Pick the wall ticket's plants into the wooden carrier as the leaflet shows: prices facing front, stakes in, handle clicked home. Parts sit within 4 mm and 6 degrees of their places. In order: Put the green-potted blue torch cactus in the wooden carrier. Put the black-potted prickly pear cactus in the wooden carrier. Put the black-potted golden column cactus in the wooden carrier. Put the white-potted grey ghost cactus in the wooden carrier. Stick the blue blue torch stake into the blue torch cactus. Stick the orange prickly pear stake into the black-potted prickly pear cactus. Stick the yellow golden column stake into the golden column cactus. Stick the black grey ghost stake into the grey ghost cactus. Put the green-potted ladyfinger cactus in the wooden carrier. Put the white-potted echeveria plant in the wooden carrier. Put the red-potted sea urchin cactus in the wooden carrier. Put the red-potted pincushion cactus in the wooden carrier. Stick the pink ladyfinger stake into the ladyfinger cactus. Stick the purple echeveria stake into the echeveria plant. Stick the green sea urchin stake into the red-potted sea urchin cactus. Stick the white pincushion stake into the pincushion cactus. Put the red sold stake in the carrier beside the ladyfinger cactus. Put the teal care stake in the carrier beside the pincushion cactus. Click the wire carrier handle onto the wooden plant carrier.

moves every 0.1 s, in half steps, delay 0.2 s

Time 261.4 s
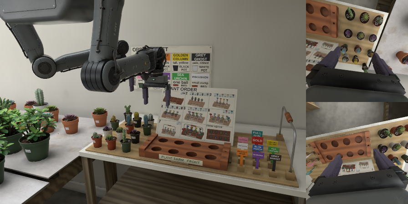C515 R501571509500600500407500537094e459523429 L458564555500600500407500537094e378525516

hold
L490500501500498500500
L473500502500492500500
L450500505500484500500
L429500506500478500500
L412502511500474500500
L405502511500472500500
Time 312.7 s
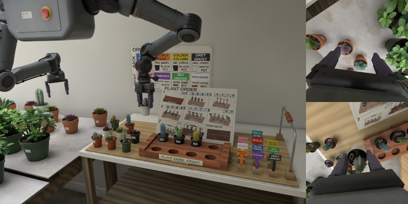C515 R488588553501600500582500442056e538489508 L353579602500600500416500446094e324539520

R599500452500528500500
R598498453500528500500
R596498452500528500500
R597500451500528500500
R597500451500530500500
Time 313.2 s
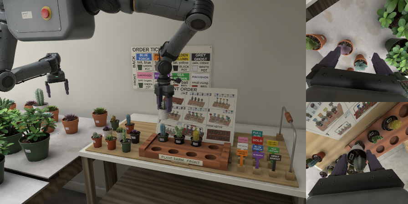C515 R516588537500600500561500420056e543475480 L353579602500600500416500446094e324539520

R598500453500530500500
R598500453500528500500
R597500451500528500500
R597500451501528498500
R595510454501528498500
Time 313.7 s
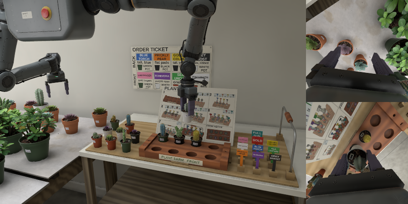C515 R543588523500600500536500407056e542466469 L353579602500600500416500446094e324539520

R589526455500528500500
R570554465500518500500
R547580477
R522590490
R507586497499500497500e498554546
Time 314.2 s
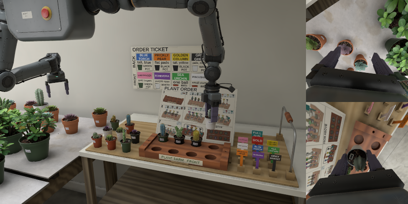C515 R566597512500600500515500401056e542471472 L354579602500600500416500446094e324539520

R498566499e498542538
R498546503
R500534500
R498530499
R498528499
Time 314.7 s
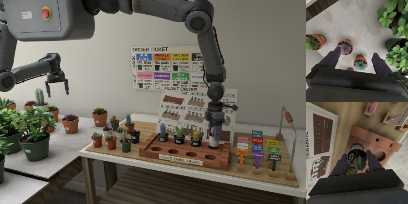C515 R568615511501600500515500401056e541481480 L353579602500600500416500446094e324539520

R500526500
R500516500
hold
hold
R499500502500500500516
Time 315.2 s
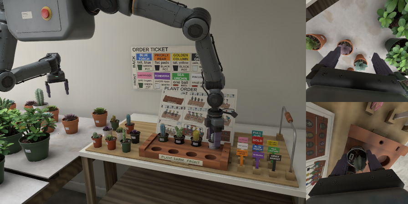C515 R568622511501600500515500401056e540487483 L353579602500600500416500446094e324539520

hold
hold
R500500500
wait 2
R500490500 L498492499
R500472500 L494480494
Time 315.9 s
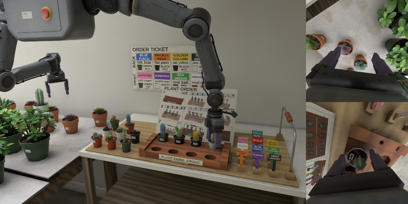C515 R568622511501600500515500401072e540487484 L353579602500600500416500446094e324539520

R502446501 L482472483
R501420498 L464470462
R510406499500502500460 L451476450
R527408498499504502460 L447486445
R539428497501512503460 L456494453
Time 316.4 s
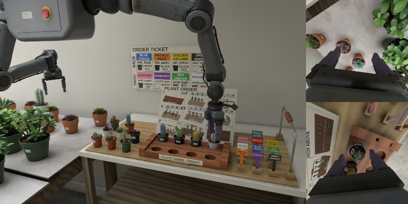C515 R568607511501600500515500401072e542475475 L348573596500600500416501446094e320536513

R543456498501526503460 L468498467
R542478500500534500500 L481500482
R539490500500534500500 L490500494
R536496498500530500500
R527498498500522500500
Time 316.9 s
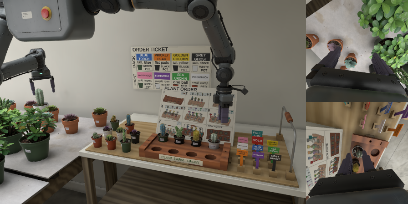C515 R578593510500600500497500400031e542470472 L339572587501600500416501446094e321532502

R514500499500512500500
hold
hold
hold
B502496496
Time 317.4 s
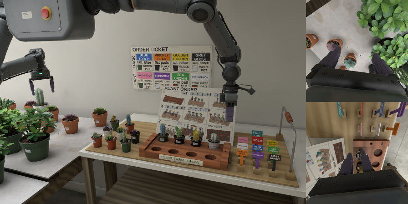C515 R584593510500600500480500402027e542472474 L338572587500600500416500446094e321532502

B508485483
B515471467
L510502499 B521462455
B522460453
B519465460
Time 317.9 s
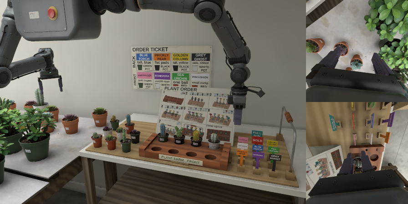C515 R596593495500600500472500404027e551472463 L358572593500600500412500453094e334532510

B513477474
hold
hold
hold
L502500501500500500500
